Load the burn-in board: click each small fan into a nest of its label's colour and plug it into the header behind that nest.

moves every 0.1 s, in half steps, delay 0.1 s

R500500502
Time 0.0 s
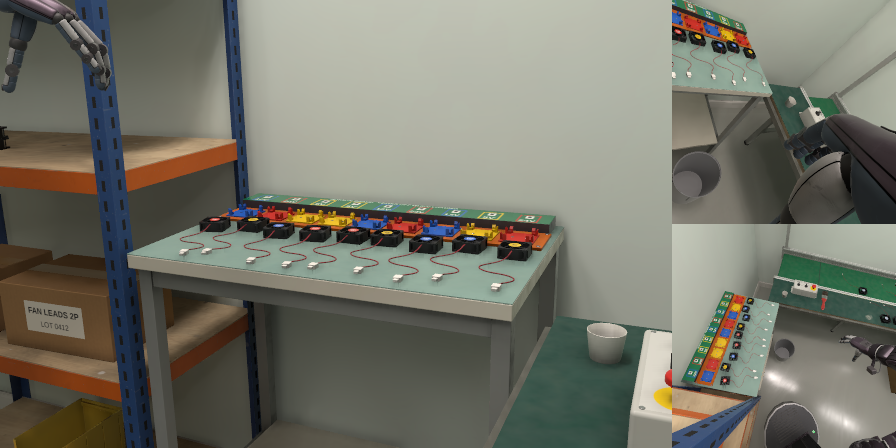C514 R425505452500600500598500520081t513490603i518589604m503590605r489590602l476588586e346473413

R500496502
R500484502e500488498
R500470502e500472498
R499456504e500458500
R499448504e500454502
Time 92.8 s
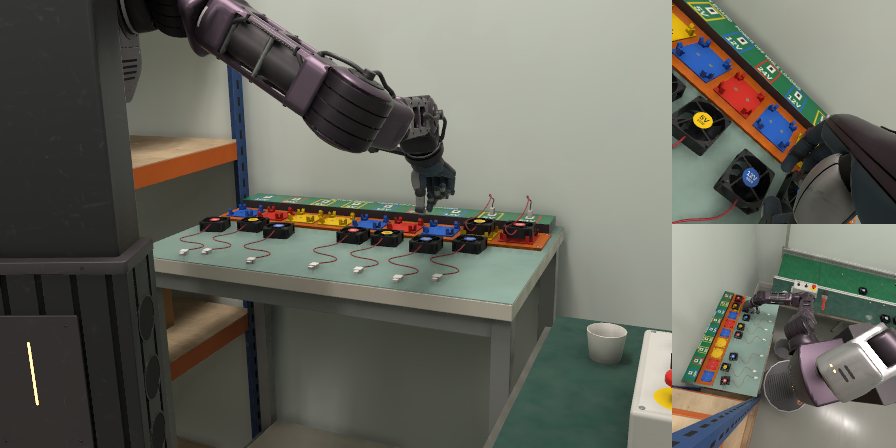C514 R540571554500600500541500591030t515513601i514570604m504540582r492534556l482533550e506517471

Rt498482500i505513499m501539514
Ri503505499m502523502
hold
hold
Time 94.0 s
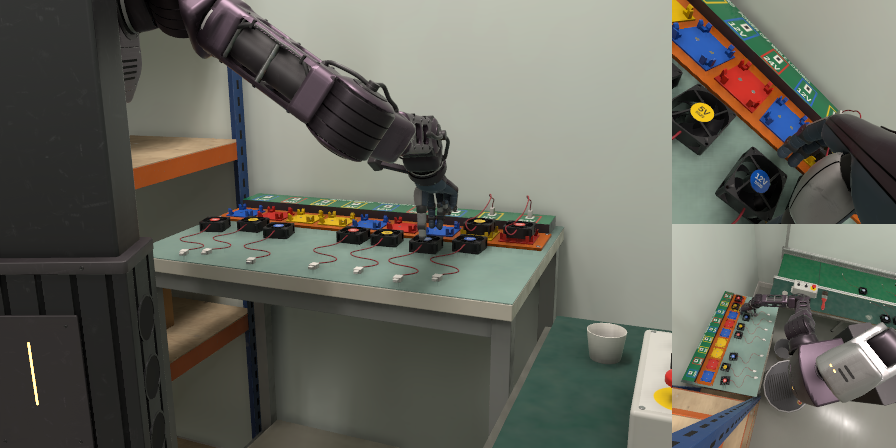C514 R542581558500600500541500591056t513506605i520575605m506574605r492534555l482533549e507522478

R501518506i500501500m500502500r500500501l500500501
R500510502
R498504500
hold
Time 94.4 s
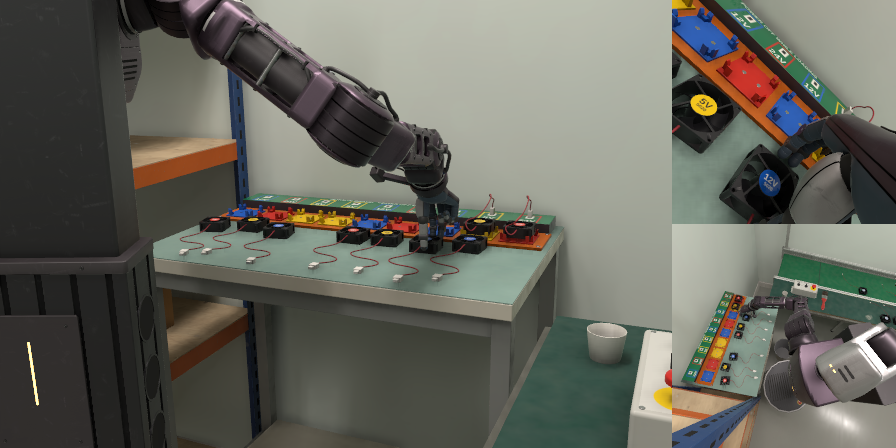C514 R542585559500600501541499591059t513504605i520576605m506576605r492534556l482533550e506523479

Rt500499500
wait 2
Rt500504500i500495500m500495500
hold
Ri500495500m500495500
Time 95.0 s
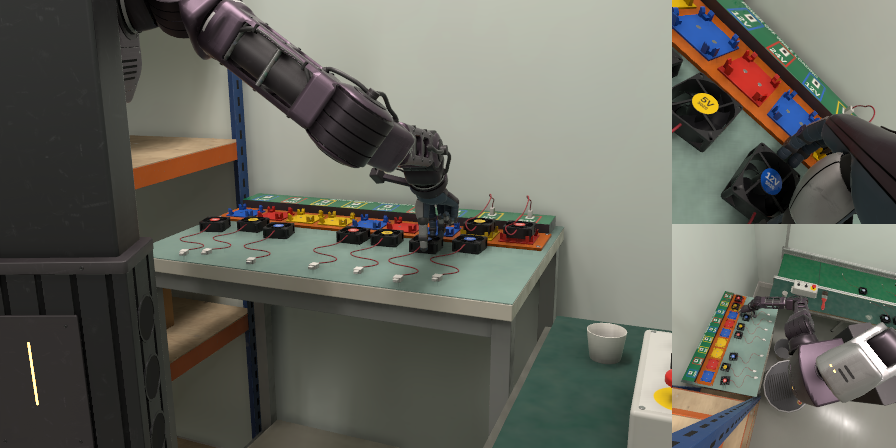C514 R542585559500600501541499591054t513506605i520572605m506572605r492534556l482533550e506523479

Rt500503500i500495500m500495500
Rt500503500i500495500m500495500
Rt500504500i500495500m500495500
Rt500499500i501500500m499500500
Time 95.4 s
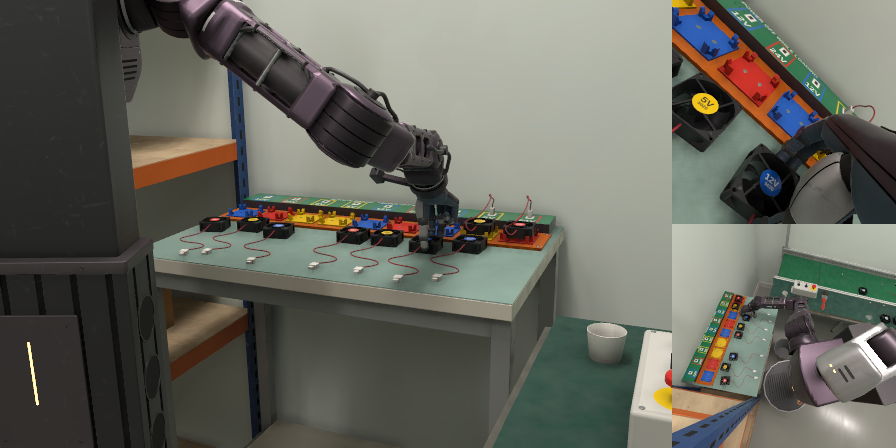C514 R542585559500600501541499591048t513507605i520567606m506567605r492534556l482533550e506523479

Rt500507499i500497499m500497499r500500499l500500499
Rt501516498i499493499m500493498r500500497l500500498
Rt501521497i499490499m500490498
R498492502t501521497i499489499m500490498l501500498
R498478502t501521497m500489498r500500498l501501498
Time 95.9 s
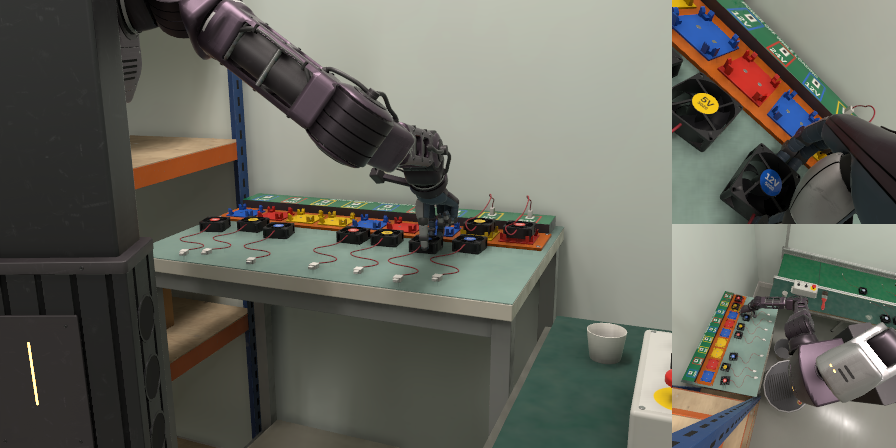C514 R542585559500600501541499591045t513509604i520567605m505567605r492534553l482533548e506523479

R493458505r500500498
R485438511r500500498l500500498
R464436525
R436452544r500500498l500500498
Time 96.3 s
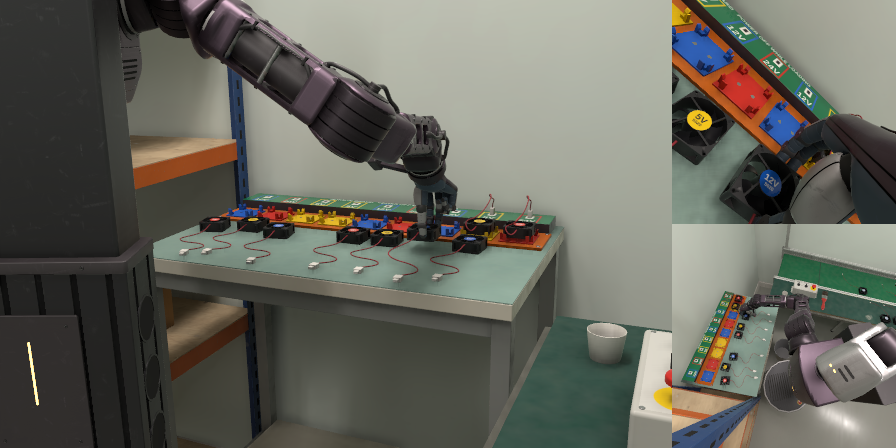C514 R540575561500600501541499591045t513509604i520566605m506566605r492534551l482534546e508520477

R413472556
R400488559
R424498554m499490498r500501498l500501499
R471500553500502500500
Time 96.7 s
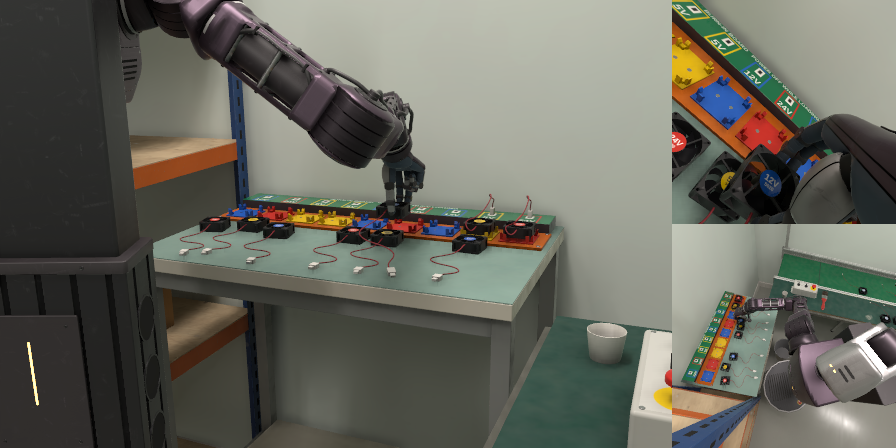C514 R523571571500600501541499591045t513509604i520566605m506566605r492534549l482534544e506526484

R530502543
R578502530
R602500523
R608500530500500500500
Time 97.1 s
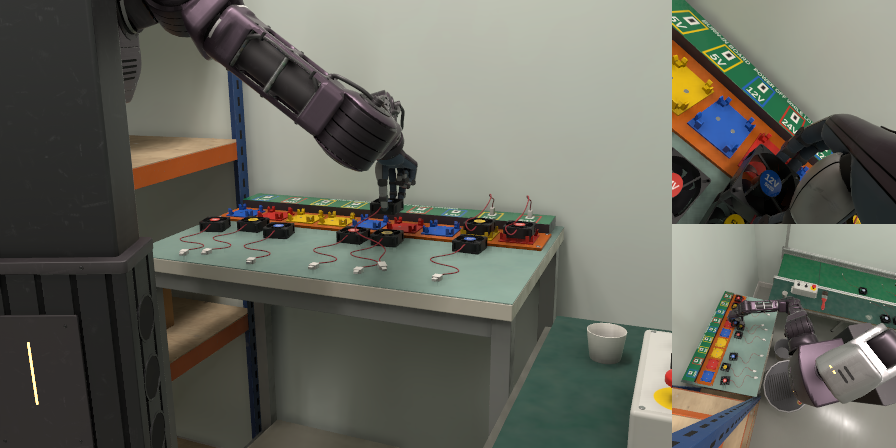C514 R531571579500600500542500591045t513509604i520566605m505566605r492535548l482535544e511524492

R601502545
R596506560
R568512538
R526522493
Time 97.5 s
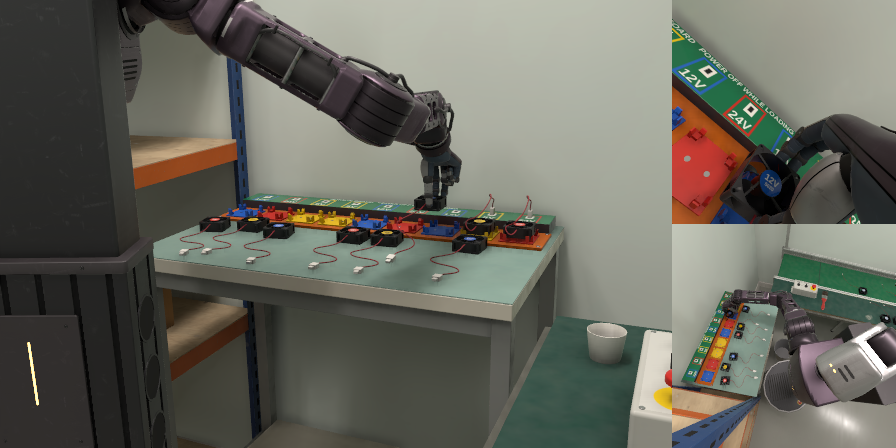C514 R551572588500600500542500591045t513509604i520566605m505566605r492535548l482535544e516519507

R493530464r500501499l500501499
R487530465
R491520482
R495510495
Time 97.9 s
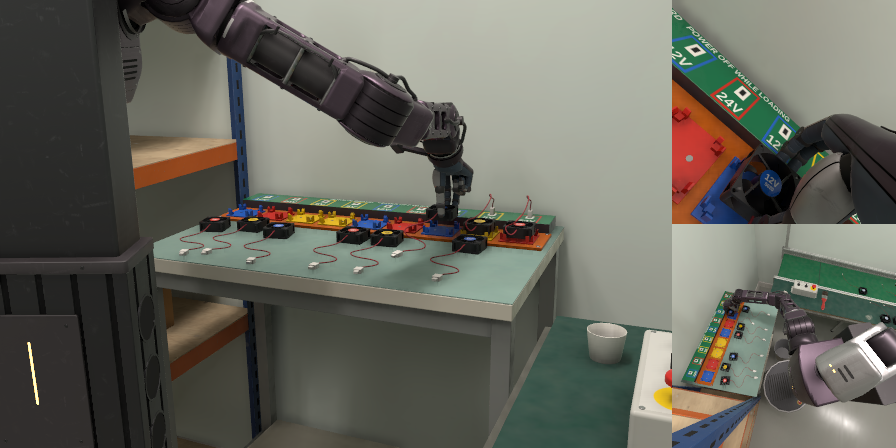C514 R552578583500600500542500591045t513509604i520566605m505566605r492535547l482536543e515521503

hold
hold
hold
R498502502t502533492i499483497m500484495l500499501
R500504502t504546483i498476494m500478492
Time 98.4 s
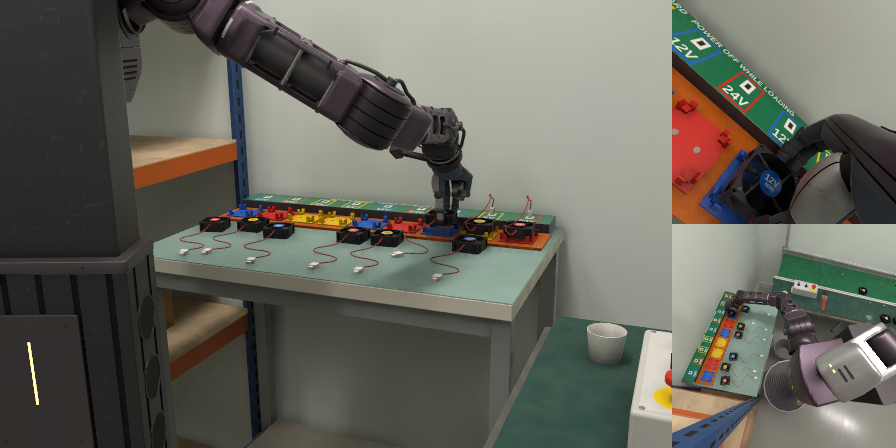C514 R552579583500600500542500591045t513509604i520566605m505566605r492536547l482535543e514521502

R500508502t504547482m499477491
R498508502t505547481i497475493m499476491
R498510500l500500499
R498512500r499501500
